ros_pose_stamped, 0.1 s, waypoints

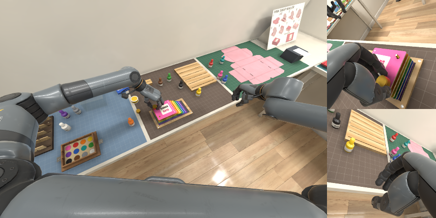R 520 -335 154, 0 1 -100, 100 7 0, 21, tips 17 28 123, 25 66 125, 6 66 124, -13 40 67. L 511 83 82, 0 -3 -100, 12 99 -3, 18, tips 17 -30 123, 25 -65 124, 6 -65 124, -14 -43 56. Base. Head 4 56. Camera 120 5 640, 56 4 -83, 7 -100 0
right_pose: {position: {x: 0.5203, y: -0.3349, z: 0.1538}, orientation: {x: -0.680, y: -0.733, z: -0.005, w: 0.003}}
right_gripper: {position: 0.0211}
right_thumb: {thumb_x: 0.0166, thumb_y: 0.0282, thumb_z: 0.1230}
right_index: {index_x: 0.0252, index_y: 0.0657, index_z: 0.1247}
right_middle: {middle_x: 0.0056, middle_y: 0.0660, middle_z: 0.1243}
right_ring: {ring_x: -0.0131, ring_y: 0.0404, ring_z: 0.0667}
left_pose: {position: {x: 0.5106, y: 0.0825, z: 0.0822}, orientation: {x: 0.058, y: 0.998, z: -0.015, w: 0.000}}
left_gripper: {position: 0.0182}
left_thumb: {thumb_x: 0.0175, thumb_y: -0.0304, thumb_z: 0.1228}
left_index: {index_x: 0.0252, index_y: -0.0654, index_z: 0.1244}
left_middle: {middle_x: 0.0056, middle_y: -0.0647, middle_z: 0.1240}
left_ring: {ring_x: -0.0136, ring_y: -0.0433, ring_z: 0.0561}
base: {forward: 0.0000, left: 0.0000, turn_left: 0.000}
head: {pan: 0.068, tilt: 0.977}

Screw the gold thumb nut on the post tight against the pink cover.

right_pose: {position: {x: 0.5211, y: -0.3345, z: 0.1532}, orientation: {x: -0.682, y: -0.731, z: -0.005, w: 0.004}}
right_gripper: {position: 0.0203}
right_thumb: {thumb_x: 0.0167, thumb_y: 0.0281, thumb_z: 0.1231}
right_index: {index_x: 0.0249, index_y: 0.0657, index_z: 0.1247}
right_middle: {middle_x: 0.0056, middle_y: 0.0667, middle_z: 0.1242}
right_ring: {ring_x: -0.0133, ring_y: 0.0401, ring_z: 0.0658}
left_pose: {position: {x: 0.5118, y: 0.0806, z: 0.0832}, orientation: {x: 0.456, y: 0.890, z: -0.014, w: -0.012}}
left_gripper: {position: 0.0031}
left_thumb: {thumb_x: 0.0177, thumb_y: -0.0391, thumb_z: 0.1207}
left_index: {index_x: 0.0253, index_y: -0.0622, index_z: 0.1238}
left_middle: {middle_x: 0.0056, middle_y: -0.0608, middle_z: 0.1228}
left_ring: {ring_x: -0.0134, ring_y: -0.0427, ring_z: 0.0564}
head: {pan: 0.057, tilt: 0.969}
